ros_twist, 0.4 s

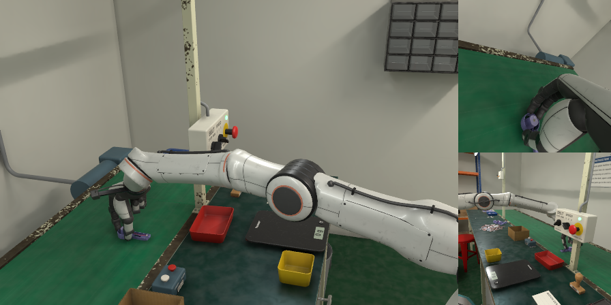R 479 -803 768, 3 -5 -100, 1 -100 5, 33, tips 22 38 176, 34 93 177, 8 92 177, -14 57 86, -30 57 77. Camera 702 308 1464, -42 -82 -39, -88 47 -3

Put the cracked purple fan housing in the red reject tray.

twist: {linear: {x: -0.028, y: -0.015, z: 0.002}, angular: {x: 0.00, y: 0.00, z: 0.00}}
gripper: {position: 0.018}
thumb: {thumb_x: -0.001, thumb_y: -0.005, thumb_z: 0.004}
index: {index_x: 0.000, index_y: 0.000, index_z: 0.000}
middle: {middle_x: 0.000, middle_y: 0.000, middle_z: 0.000}
ring: {ring_x: -0.001, ring_y: 0.002, ring_z: -0.007}
little: {little_x: -0.002, little_y: 0.003, little_z: -0.008}
